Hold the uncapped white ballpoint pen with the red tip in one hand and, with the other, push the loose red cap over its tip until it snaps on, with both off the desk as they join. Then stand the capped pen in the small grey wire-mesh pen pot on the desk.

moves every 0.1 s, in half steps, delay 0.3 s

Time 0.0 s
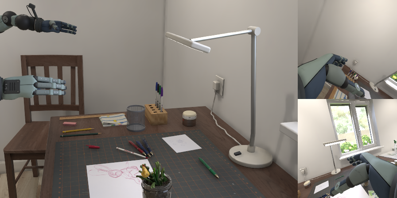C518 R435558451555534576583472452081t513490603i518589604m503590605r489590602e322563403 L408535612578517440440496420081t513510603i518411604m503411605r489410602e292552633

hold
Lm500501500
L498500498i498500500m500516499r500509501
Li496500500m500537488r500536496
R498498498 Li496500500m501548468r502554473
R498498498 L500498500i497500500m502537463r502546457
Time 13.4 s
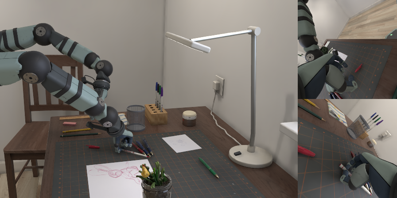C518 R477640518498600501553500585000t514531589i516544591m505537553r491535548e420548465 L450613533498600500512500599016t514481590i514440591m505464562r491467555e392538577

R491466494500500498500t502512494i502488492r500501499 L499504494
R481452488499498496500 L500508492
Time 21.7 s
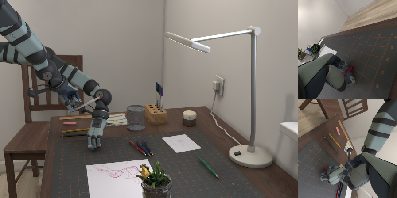C518 R435601519540591491510506599000t515530590i516544591m505538553r491536547e395500458 L449640522499600500513500599000t514471589i516454591m505463555r491466550e395561567

R494500499 L496490501m500499499r500499499
R491500494500498500500 L496480501
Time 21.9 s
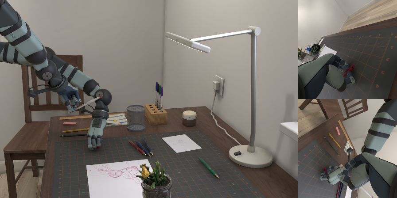C518 R435601519540591491510506599000t515530590i516544591m505538553r491536547e395500458 L449640522499600500513500599000t514471589i516454591m505463554r491465549e395561567

R485500489 L501464504499500496500
R476504484500496498500 L508450509499496494500
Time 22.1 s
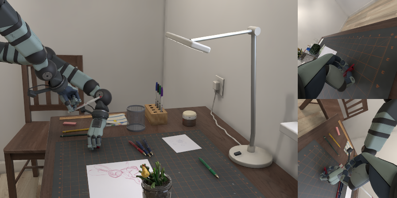C518 R435601519540591491510506599000t515530590i516544591m505538553r491536547e395500458 L449639522498600500513500599000t514471589i516454591m505463554r491465548e395561567

R467508480498494498500 L520434518498492488500
R465510479498490500500 L532422526496488482500
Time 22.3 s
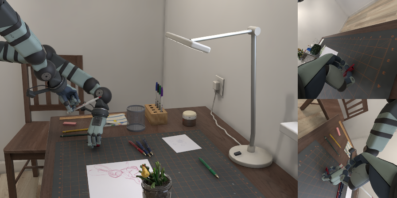C518 R434601518540591491509506599000t515530590i516544591m505538553r491536547e395500457 L449637522499600500513500599000t514471589i516454591m505463553r491464548e395559567

R476512495498488498500 L539418531494486481500
R493516514498486498500 L541420532494484479500
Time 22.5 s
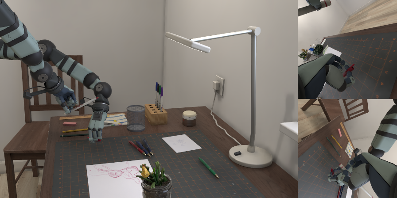C518 R431601516541591491507506600000t515530590i516544591m505538553r491536547e395500455 L451631523502600499511500599000t514471589i516454591m505462553r491464548e395554569

R507514533496486499500 L544422534493484477500
R519510541498488498500 L546422533495484476500
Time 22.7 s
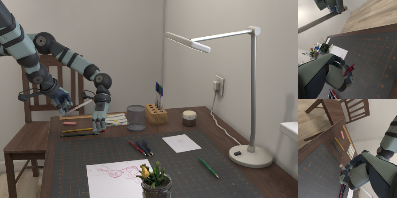C518 R428603514541591492504507600000t515530590i516544591m505538553r491536547e394500453 L456622526509600498506501600000t514471589i516454591m505462553r491464548e394547571

R523508542498490500500 L544422534495484476500
R525506540498492500500 L543422532493484477500
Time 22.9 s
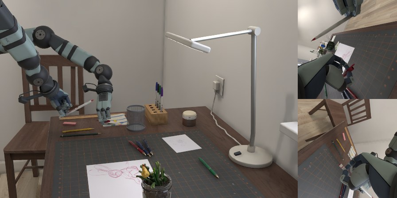C518 R428605517542591494498508600000t515530590i516544591m505538553r491536547e396501454 L461614529517598496500504600000t514471589i516454591m505462553r491464548e393541574

R525504540500492498500 L543424532493484477500
R525504540500494498500 L541426530495484476500t503488495i502512492r500499499
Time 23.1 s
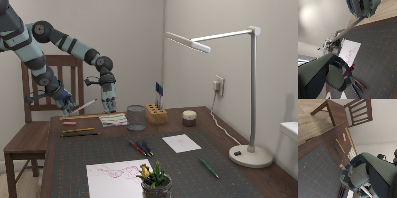C518 R431606521542590495494509599000t515530590i516544591m505538553r491536547e398503458 L466606532526597496495506600000t514471589i516454591m505462553r491464548e392536576

R523504534500494500500 L532436526496484478500
R518502529500496500500 L518452519496486482500
